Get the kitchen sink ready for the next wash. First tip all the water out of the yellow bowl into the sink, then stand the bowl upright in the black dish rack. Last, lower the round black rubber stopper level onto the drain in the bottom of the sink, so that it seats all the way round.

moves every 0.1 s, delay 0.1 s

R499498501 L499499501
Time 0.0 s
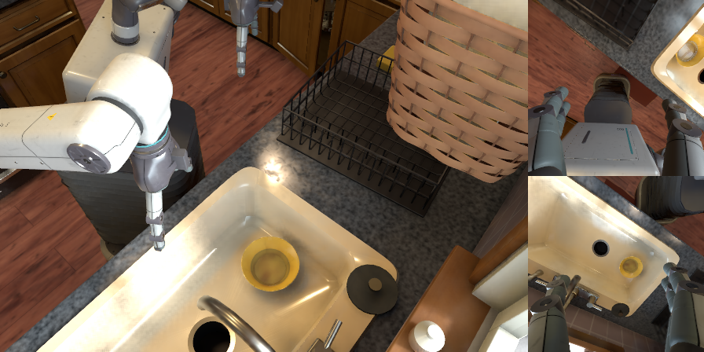C555 R461641341500600500511500599126t500425646i512574647m488574647e375619356 L488654454500600500489500401126t500575645i512426647m488426647e475618544

Rt500498499i500503499m500503499
Rt500490494i500510495m500510495
Rt500481487i500520488m500520488
Rt500477483i500524484m500524484
Rt500482485i500520486m500520486
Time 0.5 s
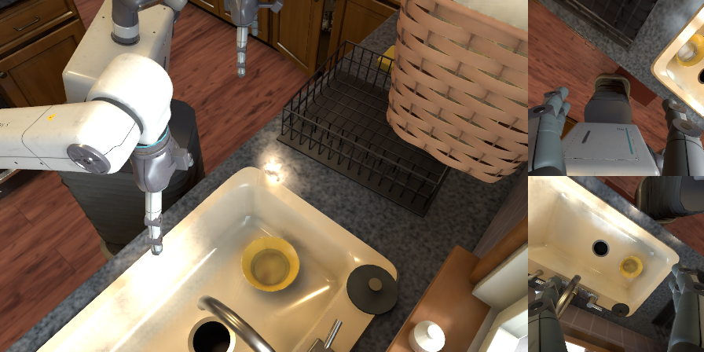C555 R461641341500600500511500599126t500408635i512591637m488591637e375619356 L488654454500600500489500401126t500575645i512426647m488426647e475618544

hold
hold
hold
R498500502t500500501i500499500m500499500
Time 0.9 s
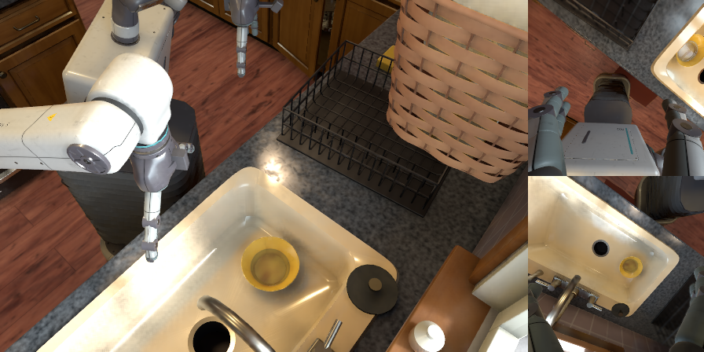C555 R461641341500600500511500599126t500399626i512602629m488602629e375619356 L488654454500600500489500401126t500575645i512426647m488426647e476618544

R496507502500498498500i500499500m500499500
R494516502499496496500t500506504i500496503m500496503
R491527501499493494500t500502501
R489537501500491493500t500504503i500496503m500496503
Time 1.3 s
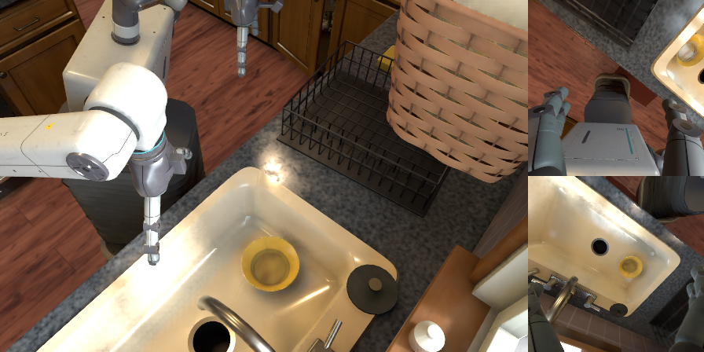C555 R459649342505600499506500600126t500402628i512599631m488599631e369625353 L488654454500600500489500401126t500575645i512426647m488426647e475618544

R490545502500489491500t500509506i500490506m500490506
R492551503500488491500t500502502i500499501m500499501
R496551504500486492500t500506504i500496502m500496502
R501551505500485492500t500496497i500504497m500504497
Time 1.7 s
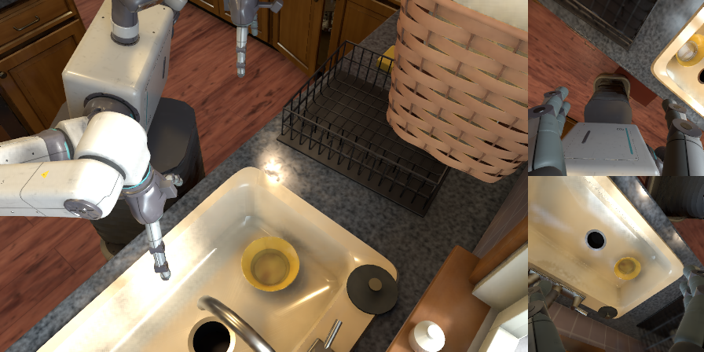C555 R457670342517598502488500599126t500406632i512594634m488594634e358643347 L488654454500600500489500401126t500575645i512426647m488426647e476618544

R507550507501484493500
R513549507501484495500t500495497
R520548508500483497500
R525544510499484499500
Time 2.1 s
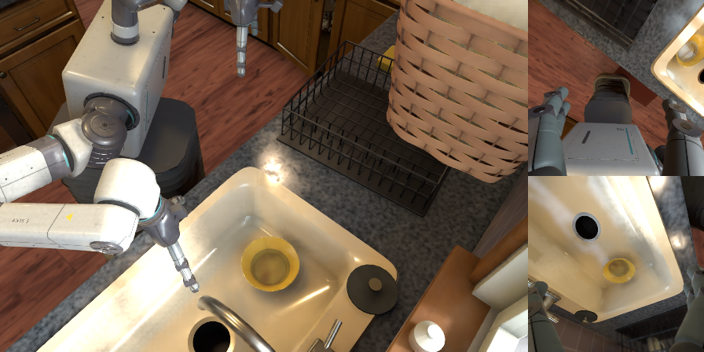C555 R464694345524597508461501592126t500402629i512596632m488596632e356653343 L488654454500600500489500401126t500575645i512426647m488426647e476618544

R530541512498484501500
R533538513498485502500
R536536513498486503500
R537535514497487504500e558528471
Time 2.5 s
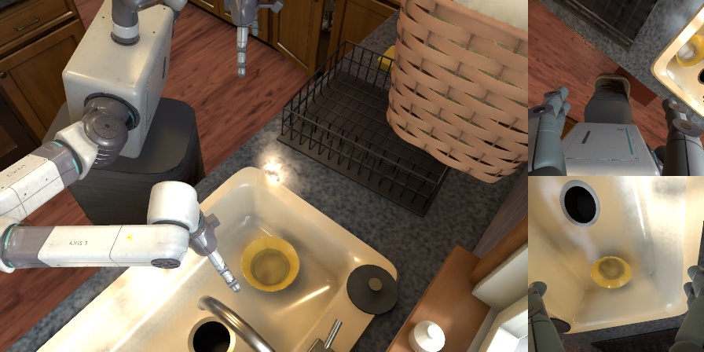C555 R477710350519598511444502583126t500402629i512596632m488596632e373658332 L488654454500600500489500401126t500575645i512426647m488426647e476618544

R537533515496488505500
R537534515496489505500
R536534515495490505500
R534534515495490505500
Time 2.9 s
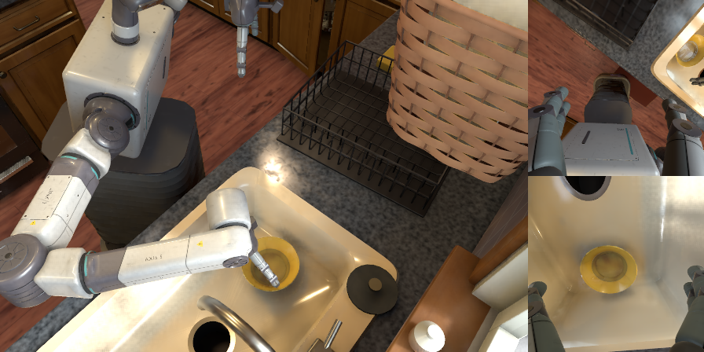C555 R495727356508599507429501571126t500402629i512596632m488596632e398677323 L489654454500600500489500401126t500575645i512426647m488426647e475618544

R530534513496492504500
R523532510496494503500
R512524506497496502500
R505516504
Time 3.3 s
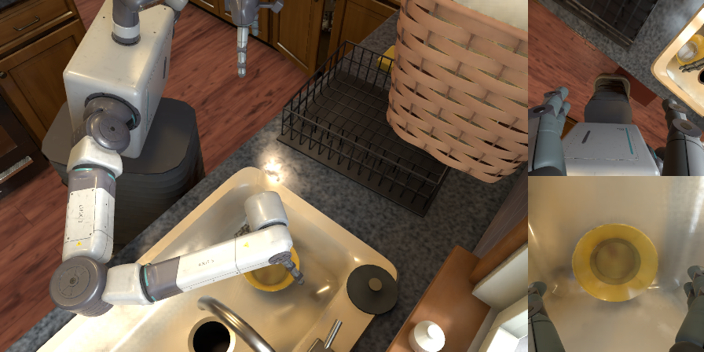C555 R503740359502600503424500565126t500402629i512596632m488596632e414692324 L489654454500600500489500401126t500575645i512426647m488426647e475618545

R501507502
hold
hold
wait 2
R498498501
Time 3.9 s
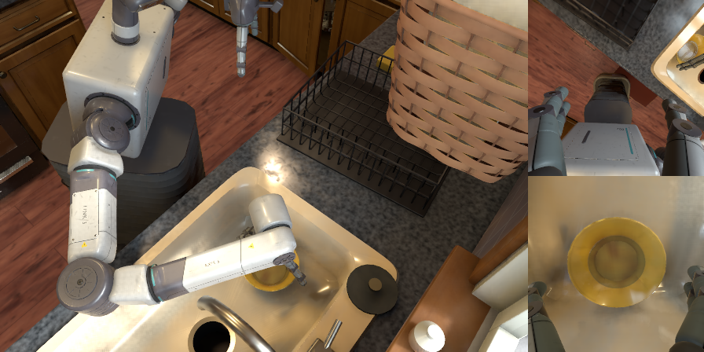C555 R504741359503600503424500565126t500402629i512596632m488596632e415693325 L488654454500600500489500401126t500575645i512426647m488426647e475618545

R497497502
hold
R499497501
hold
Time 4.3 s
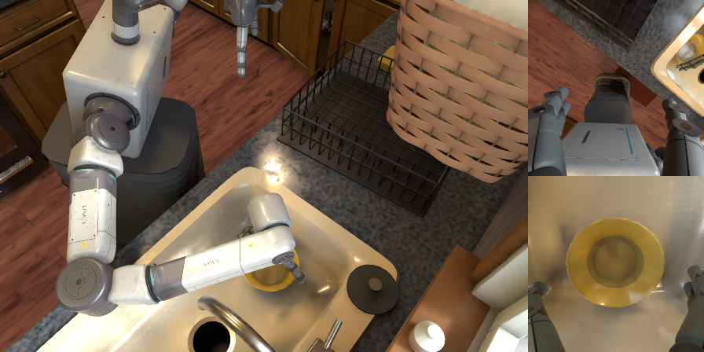C555 R503741360503600503424500565126t500402629i512596632m488596632e414693324 L488654454500600500489500401126t500575645i512426647m488426647e475618544

hold
R499504501t500505504i500494503m500494503
R499509501
R498514500t500505504i500495503m500495503
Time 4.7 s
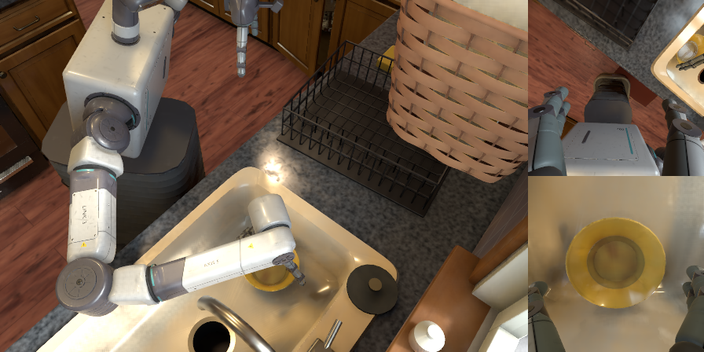C555 R503743360503600503424500565126t500405632i512592634m488592634e414693324 L488654454500600500489500401126t500575645i512426647m488426647e475618544

R498516500t500505504i500495504m500495504
R498515501t500504504
R499510501t500504504i500495504m500495504
R499504501t500506504i500495504m500495504
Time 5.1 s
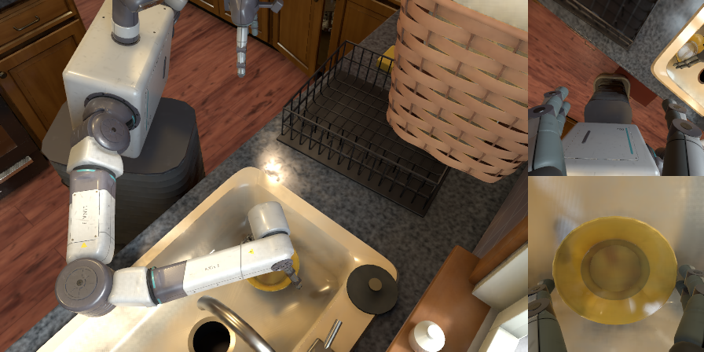C555 R503750359503600503424500565126t500410637i512588638m488588638e413694324 L488654454500600500489500401126t500575645i512426647m488426647e475618544

Rt500508506i500495504m500495504
Rt500508505i500494504m500494504
Rt500501500i500499500m500493504
Rm500493504
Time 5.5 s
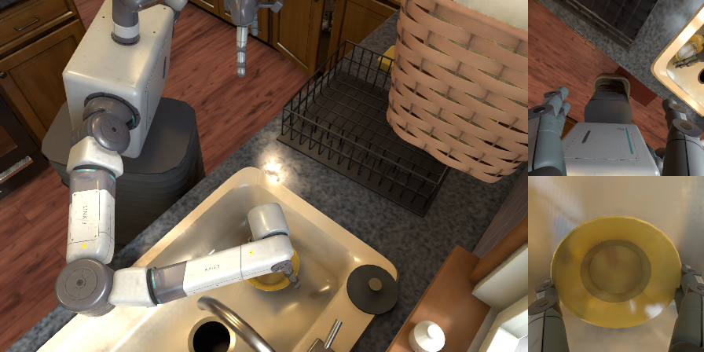C555 R503750360503600503424500565126t500415640i512585640m488582642e413694324 L488654454500600500489500401126t500575645i512426647m488426647e475618545

Rt500510505i500492504m500495502
Rm500497501
hold
Rm500497501
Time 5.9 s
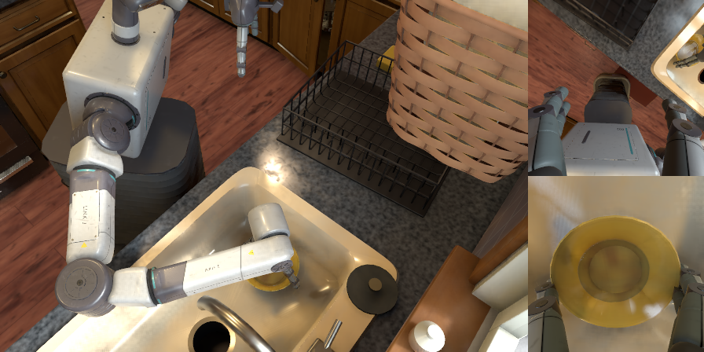C555 R503750360503600503424500565126t500417641i512584641m488581643e413694324 L488654454500600500489500401126t500575645i512426647m488426647e475618544

Ri500492504
R499500500500500501500t500507503m500496502
hold
R499500501
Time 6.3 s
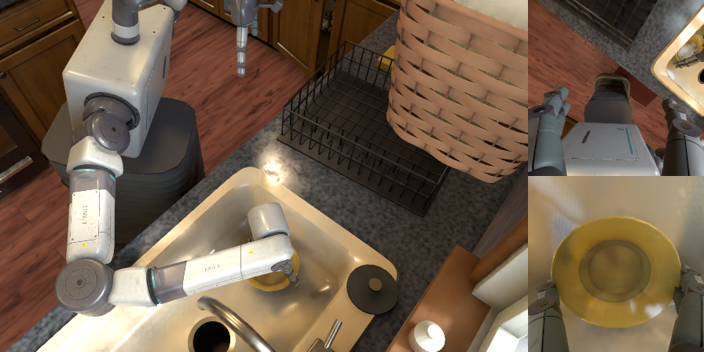C555 R503750359503600503424500565126t500418641i512584641m488581643e413694324 L488654454500600500489500401126t500575645i512426647m488426647e475618544

hold
hold
hold
hold
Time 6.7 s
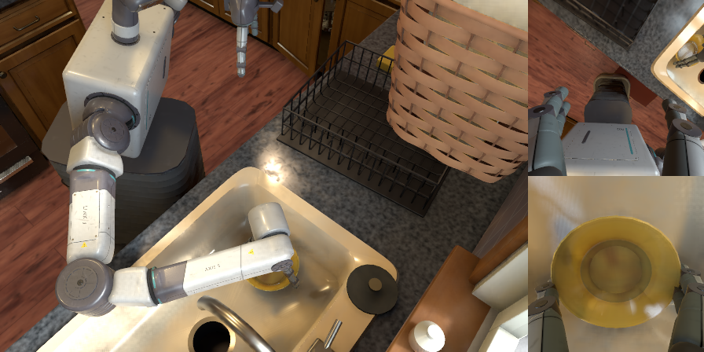C555 R503750359503600503424500565126t500418641i512584641m488581643e413694325 L488654454500600500489500401126t500575645i512426647m488426647e475618544

hold
Rt500503502i500496502m500498501
Rt500499500i500500501m500500501
Rt500499499i500501499m500501499
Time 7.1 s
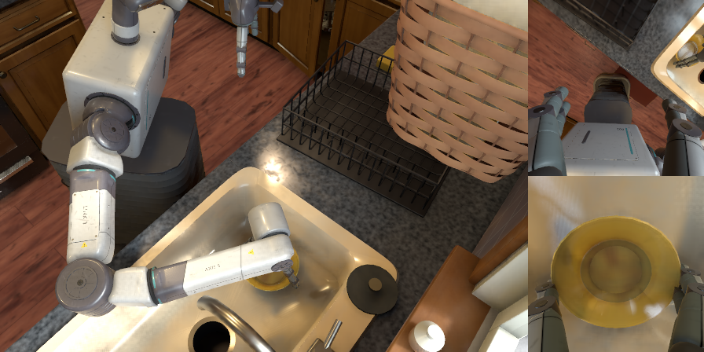C555 R503750359503600503424500565126t500416641i512585641m488581643e413694324 L488654454500600500489500401126t500575645i512426647m488426647e475618544

Rt500499499i500501499m500501499
Rt500499498i500501498m500502498
Rt500498498i500503498m500503498
Rt500494496i500505496m500507495
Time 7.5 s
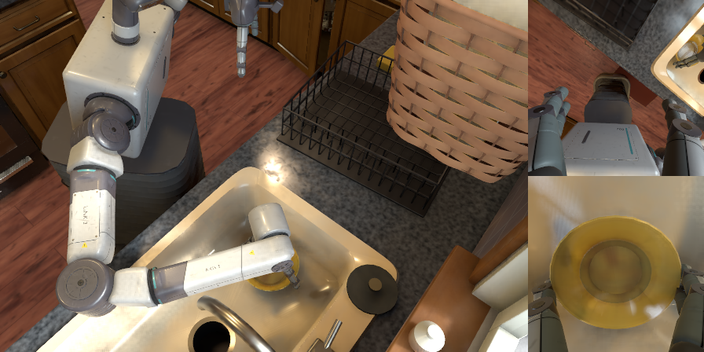C555 R503750359502600503424500565126t500415639i512587639m488584641e414694325 L488654454500600500489500401126t500575645i512426647m488426647e475618544

Rt500495497i500503498
Rm500504497
hold
hold
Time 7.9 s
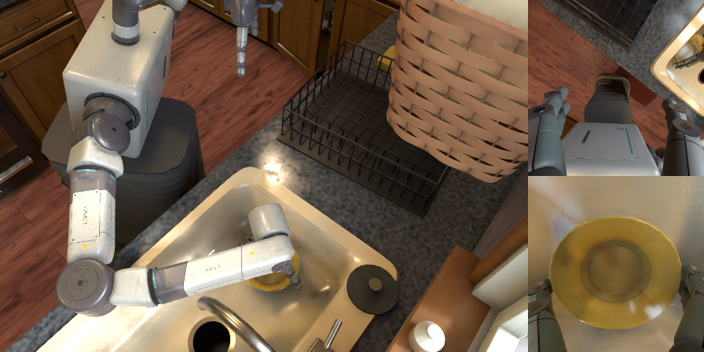C555 R503750359502600503424500565126t500410636i512590637m488589637e414694325 L488654454500600500489500401126t500575645i512426647m488426647e475618545

hold
R499497501i500499500
R499494501
R499493501
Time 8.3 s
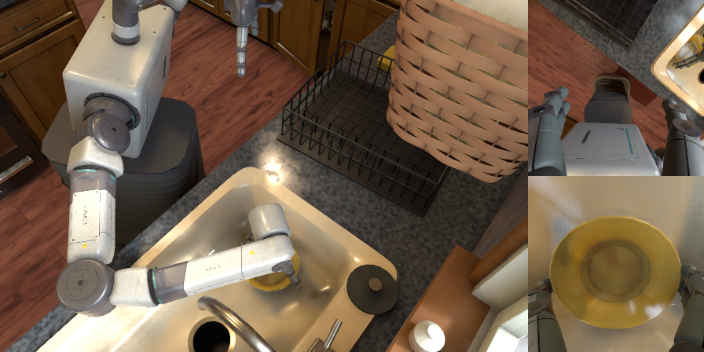C555 R503749359502600503424500565126t500410636i512589637m488589637e414694325 L488654454500600500489500401126t500575645i512426647m488426647e475618545

hold
hold
hold
Rt500504503i500496503m500495504
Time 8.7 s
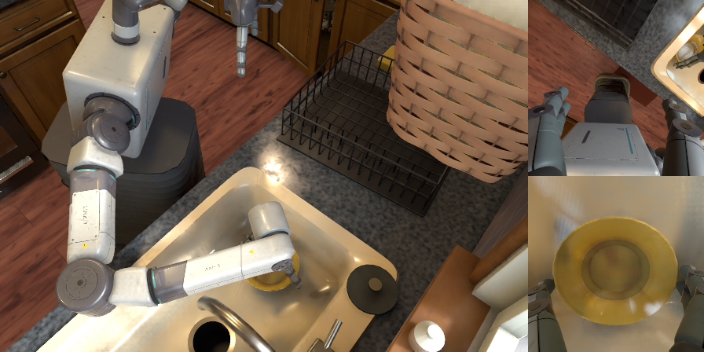C555 R503749359502600503424500565126t500410636i512589637m488589637e414694324 L488654454500600500489500401126t500575645i512426647m488426647e475618545

hold
Rt500504503i500496503m500495504
Rt500504503i500496503m500494504
Rt500504503i500496503m500493504
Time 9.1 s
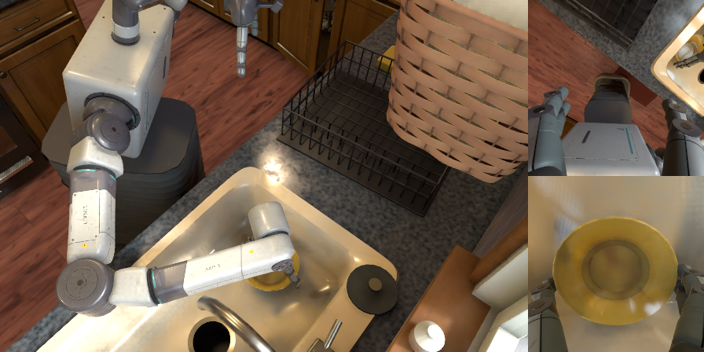C555 R503749359502600503424500565126t500414639i512585640m488584641e414694324 L488654454500600500489500401126t500575645i512426647m488426647e475618545

Rt500504503i500496503m500493504
Rt500505503i500500499m500494503
Rt500503501i500497501m500497501
Rt500511505i500491504m500492503
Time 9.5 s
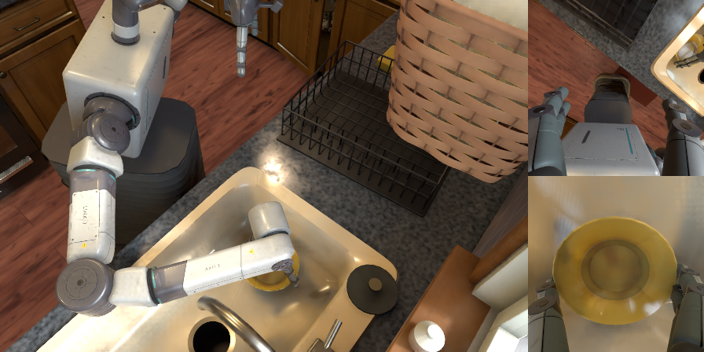C555 R503749359502600503424500565126t500417641i512583641m488579644e414694324 L488654454500600500489500401126t500575645i512426647m488426647e475618545

Rt500517507i500485507m500486505
Rt500519507i500484506m500484505
Rt500519507i500485506m500484505
Ri500485506m500485505
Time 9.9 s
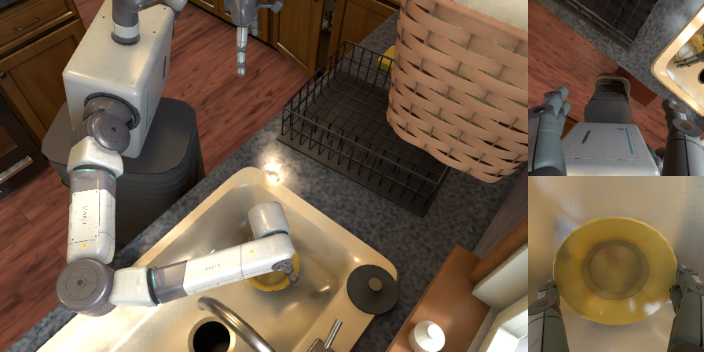C555 R503749360502600503424500565126t500419642i512581642m488577644e414694324 L488654454500600500489500401126t500575645i512426647m488426647e475618544

Rm500486505
hold
R499497501501500500500
R497492501503499501500
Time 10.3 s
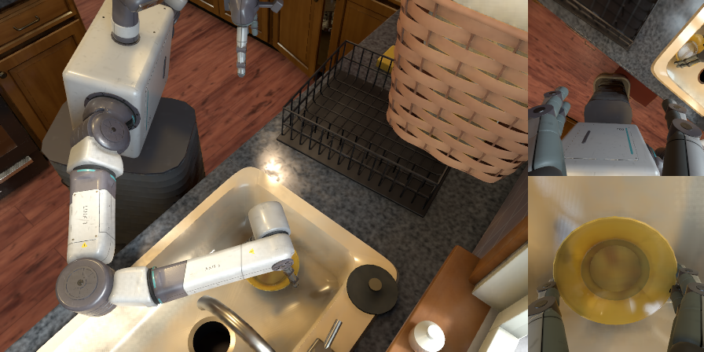C555 R503748360502600504424499565126t500419642i512581642m488577644e414694324 L488654454500600500489500401126t500575645i512426647m488426647e475618544

R494489501506499503500
R492487502510500504500
R490489503513501506500
R489489504515501507500
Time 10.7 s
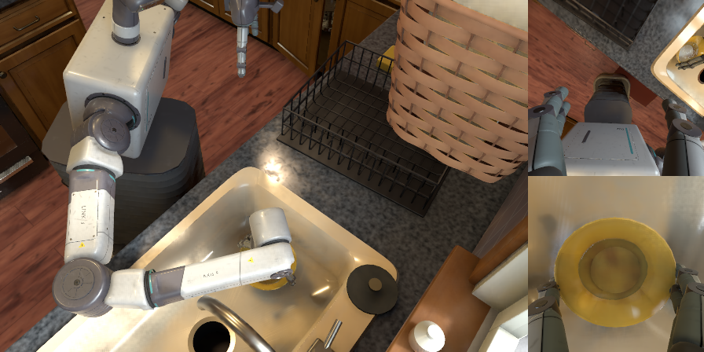C555 R500745360496598517424486563126t500419642i512581642m488577644e412693324 L488654454500600500489500401126t500575645i512426647m488426647e475618545

R489489505516500508500
R490489505515500508500
R491489505515501508500
R491488506516501508500
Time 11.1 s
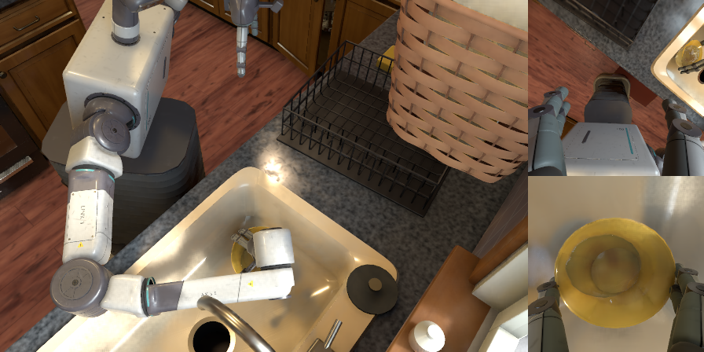C555 R496741363485591539427463558126t500419642i512581642m488577644e412693324 L488654454500600500489500401126t500575645i512426647m488426647e475618545

R492486506516501507500
R493486507515501507500
R493484507516501508500
R494483508516501508500
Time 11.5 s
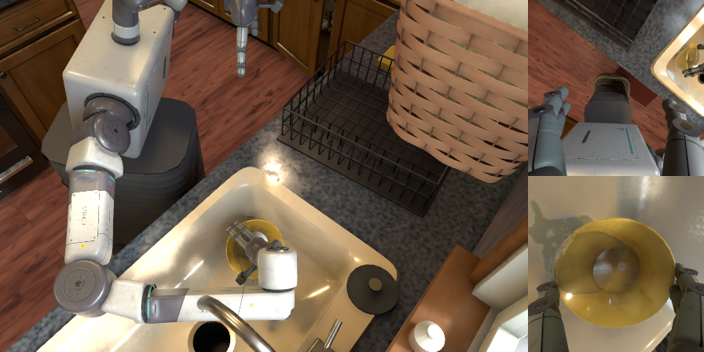C555 R493736366476577559434443548126t500419642i512581642m488577644e412695325 L488654454500600500489500401126t500575645i512426647m488426647e475618545

R494481509515502507500
R494481510515502507500t500520507i500485506m500484506e504505501
R495479510516502507500e505506502
R497477510516502507500e505507502
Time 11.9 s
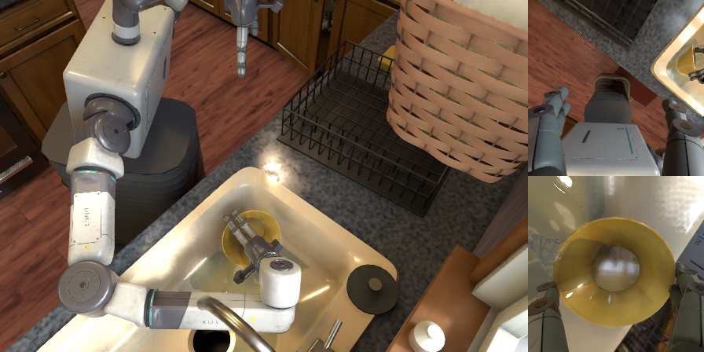C555 R491728370471559576441427535126t500419641i512580643m488577645e413697325 L488654454500600500489500401126t500575645i512426647m488426647e475618545

R497474511516503507500
R497473511516503507500
R499471511516503506500
R499472511514503505500
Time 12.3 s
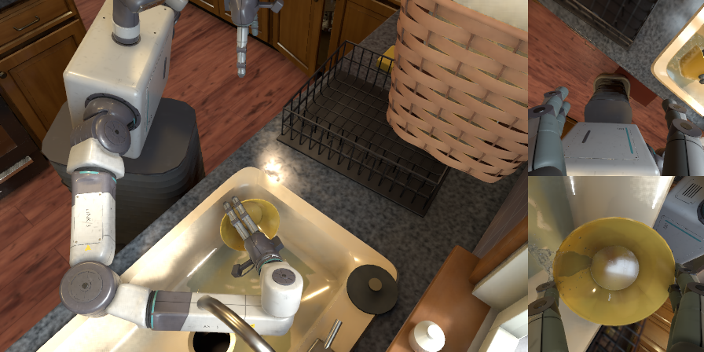C555 R490715375470534589451414516126t500418641i512580643m488577645e413698325 L488654454500600500489500401126t500575645i512426647m488426647e475618545

R499477509511503504500
R499482507508503503500
R499489505505501501500
hold
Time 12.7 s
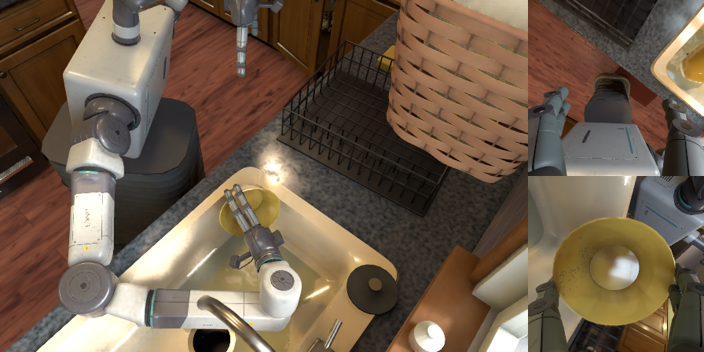C555 R490709377472524593454411509126t500418641i512580643m488576645e412698325 L488654454500600500489500401126t500575645i512426647m488426647e475618545

R500497502501500500500
R499498501
hold
R499497503498500500500
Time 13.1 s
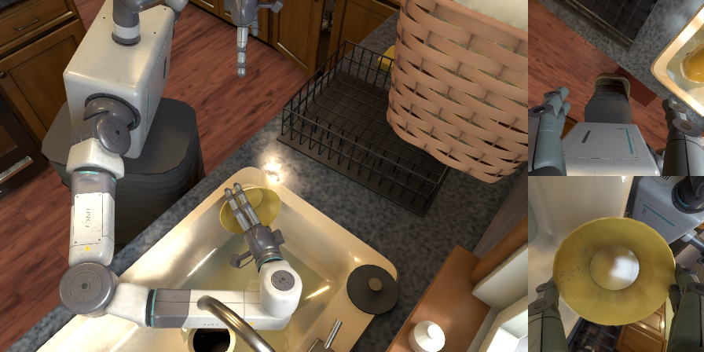C555 R491709377472523593455411508126t500418641i512580643m488576645e412698325 L489654454500600500489500401126t500575645i512426647m488426647e475618545

R501494507495501499500
R502491512492501497500
R503489516489500496500
R505486521486500495500
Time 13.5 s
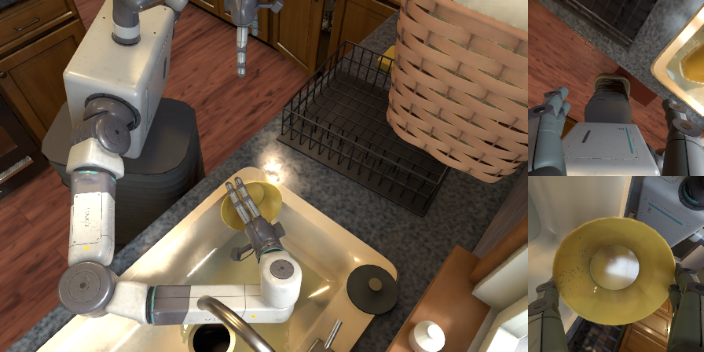C555 R492707381473534590452414518126t500418641i512580643m488576645e413697325 L488654454500600500489500401126t500575645i512426647m488426647e475618545

R506484524483501494500
R507483525482501494500
R507482526483501493500
R508481527483500493500
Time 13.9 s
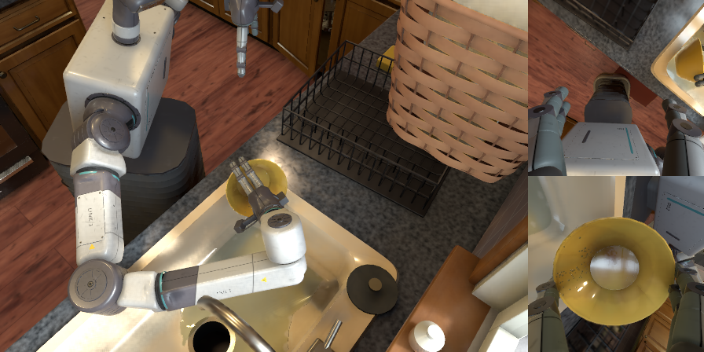C555 R496701392479561576444428542126t500418641i512580643m488576645e421697326 L488654454500600500489500401126t500575645i512426647m488426647e475618545

R509479528483500492500
R510477529484501492500
R511475532483501491500
R514472535484501491500
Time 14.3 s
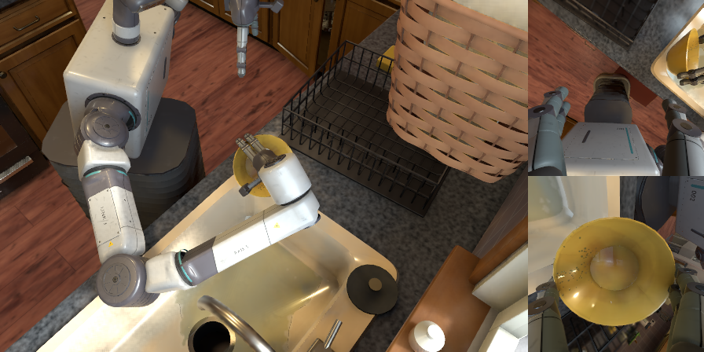C555 R500693403486578561438445556126t500419641i512580643m488577645e436696331 L488654454500600500489500401126t500575645i512426647m488426647e475618544

R518468538485502491500e549477523
R521466538487503493500e545467524
R524464537491505495500e540460525
R527466537494506497500e537463528
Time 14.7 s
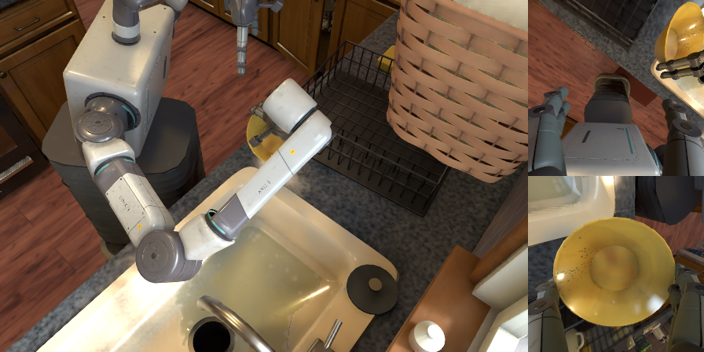C555 R510681418497589545436464568126t500419641i512580643m488577645e455683341 L488654454500600500489500401126t500575645i512426647m488426647e475618544

R530468538495508497500e533461531
R532475539494509497500e531465535
R534483539493510498500e529470539 L498498502
R536493540492511499500
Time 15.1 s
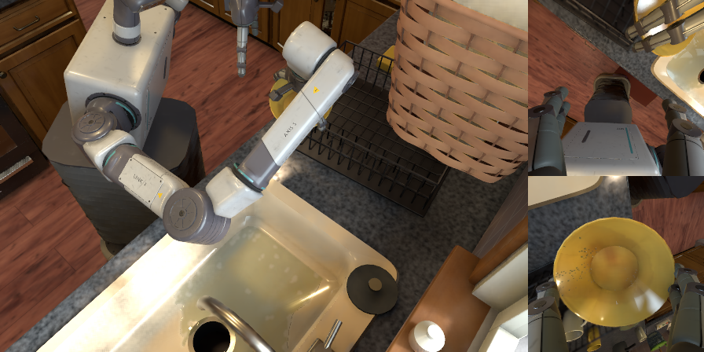C555 R525671434504593536445472578126t500419641i512580643m488577645e469668355 L488654454500600500489500401126t500575645i512426647m488426647e475618544

R538501539491512499500
R539511537490512500500
R539518534490512501500i500484506m500483505
R538524532490512501500
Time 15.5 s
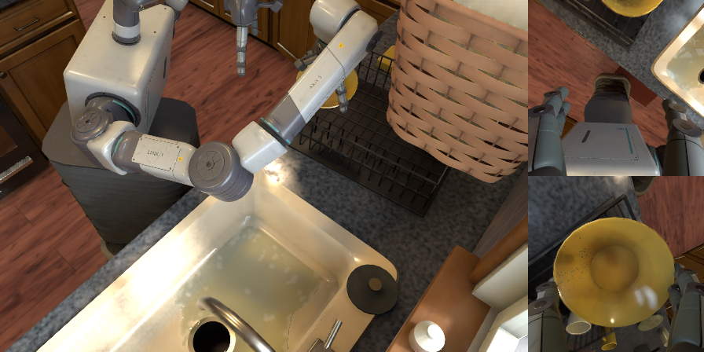C555 R544677451508598519462486591126t500419641i512580643m488577645e479660376 L488654454500600500489500401126t500575645i512426647m488426647e475618544

R537529529490512502500
R533533526491511503500
R530538523492509503500
R523538517494507502500
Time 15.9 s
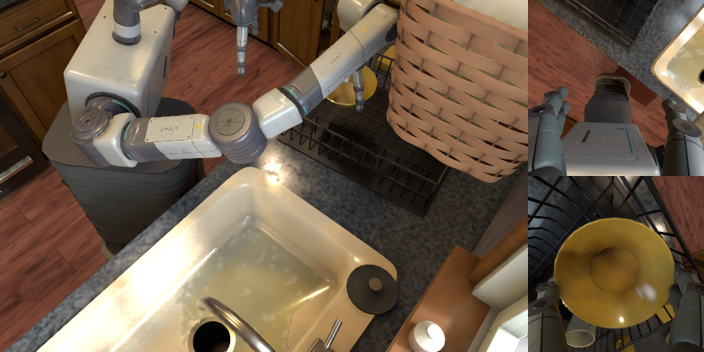C555 R557689460505600505475496597126t500419641i512580643m488576645e485659399 L488654454500600500489500401126t500575645i512426647m488426647e475618544

R514535510496504501500
R507529505498502500500
R502522501500501500500
R499513500
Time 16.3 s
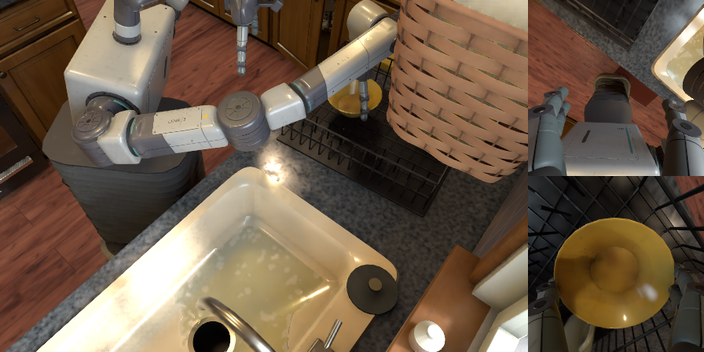C555 R562703463504600501479500598126t500419641i512580643m488576645e487664405 L488654454500600500489500401126t500575645i512426647m488426647e475618544

R498504499
hold
hold
hold
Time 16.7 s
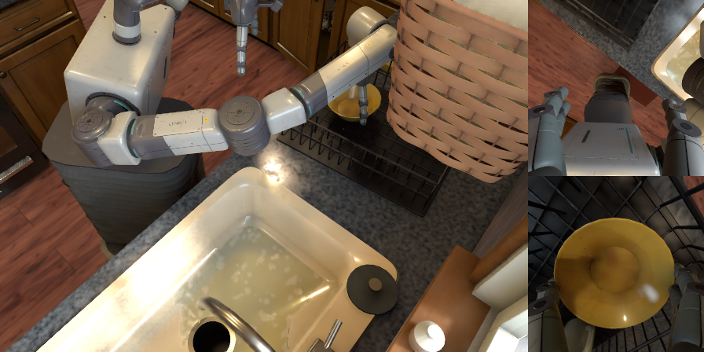C555 R561704463504600502479499598126t500419641i512580643m488576645e487665404 L488654454500600500489500401126t500575645i512426647m488426647e475618544

hold
hold
R498498499499500500500
hold
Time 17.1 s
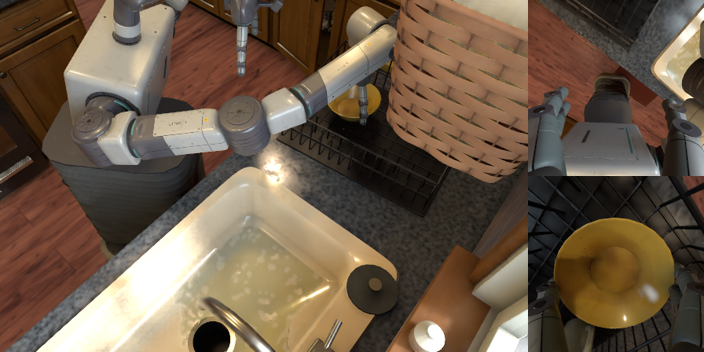C555 R561704463504600501479500598126t500419641i512580643m488576645e487665404 L488654454500600500489500401126t500575645i512426647m488426647e475618544

hold
R498498499
R498500499
R498502500
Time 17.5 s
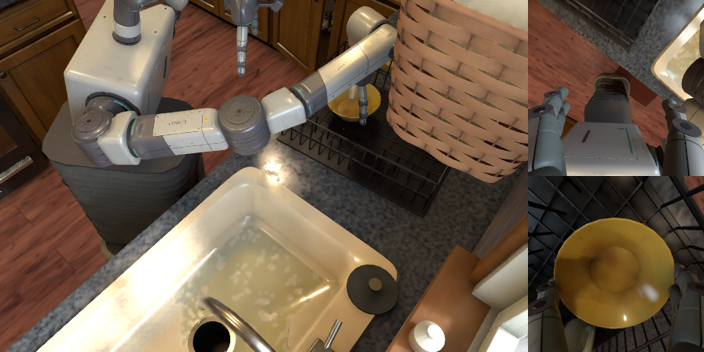C555 R561705463504600501479500598126t500419641i512580643m488576645e487665404 L488654454500600500489500401126t500575645i512426647m488426647e475618544

R498503500
R498504500
R498498500
hold
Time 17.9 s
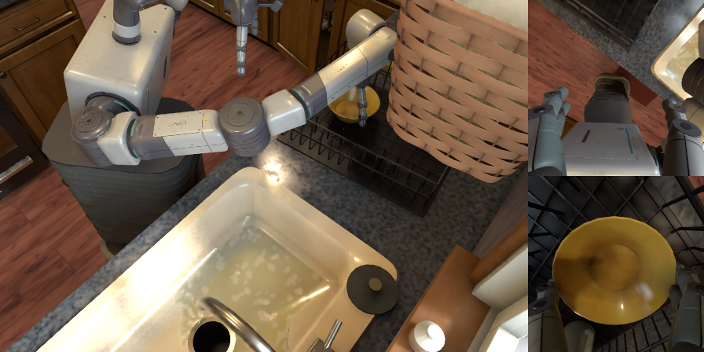C555 R561706463504600501479500598126t500419641i512580643m488576645e487666404 L488654454500600500489500401126t500575645i512426647m488426647e475618544

R499497500
hold
hold
hold
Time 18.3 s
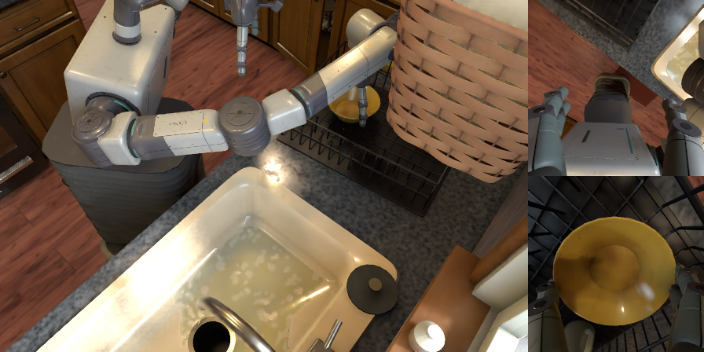C555 R561706463504600501479500598126t500419641i512580643m488576645e487666404 L488654454500600500489500401126t500575645i512426647m488426647e475618544

Rt500519507i500485506
Rt500509504i500493503m500492503
Rt500499500i500501500m500501500
Rt500499499i500501499
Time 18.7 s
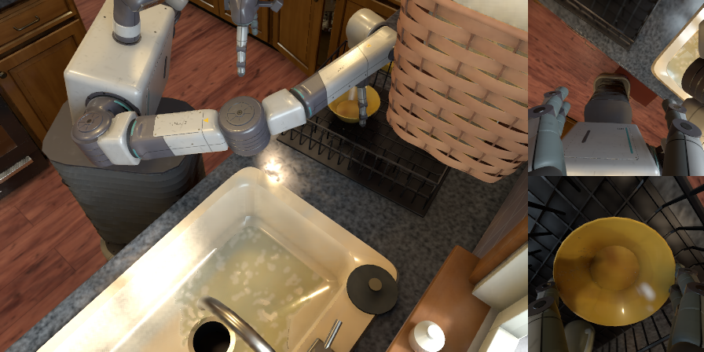C555 R561705463504600501479500598126t500417641i512581642m488577644e487666404 L488654454500600500489500401126t500575645i512426647m488426647e475618544

Rt500499499i500501499m500501499
Rt500499499i500502499m500501499
Rt500497498i500503498m500503498
Rt500491493i500509493m500512492
